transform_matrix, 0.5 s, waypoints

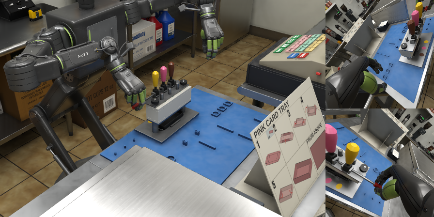R 402 -155 166, 1 3 -100, 100 -1 1, 8, tips 16 34 124, 23 57 126, 6 57 126, -10 43 56, -22 42 51. L 432 261 221, 0 0 -100, -82 58 0, 37, tips 15 -21 124, 24 -73 126, 6 -73 125, -10 -40 66, -22 -39 59. Base. Camera 1179 -1021 908, -51 67 -55, 79 61 0
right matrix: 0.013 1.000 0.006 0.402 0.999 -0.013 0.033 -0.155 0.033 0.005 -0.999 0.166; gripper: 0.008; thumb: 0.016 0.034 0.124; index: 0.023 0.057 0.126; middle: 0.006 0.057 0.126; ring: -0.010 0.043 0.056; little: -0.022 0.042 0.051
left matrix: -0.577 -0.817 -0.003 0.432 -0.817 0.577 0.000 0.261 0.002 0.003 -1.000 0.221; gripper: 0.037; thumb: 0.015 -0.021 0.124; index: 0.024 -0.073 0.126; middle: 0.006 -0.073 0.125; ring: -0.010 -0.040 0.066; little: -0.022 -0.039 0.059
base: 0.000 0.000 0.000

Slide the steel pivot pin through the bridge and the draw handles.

right matrix: 0.013 1.000 0.006 0.402 0.999 -0.013 0.034 -0.142 0.034 0.005 -0.999 0.166; gripper: 0.000; thumb: 0.019 0.054 0.116; index: 0.022 0.046 0.121; middle: 0.006 0.049 0.122; ring: -0.010 0.044 0.055; little: -0.021 0.042 0.051
left gripper: 0.036; middle: 0.006 -0.073 0.126; little: -0.021 -0.039 0.059
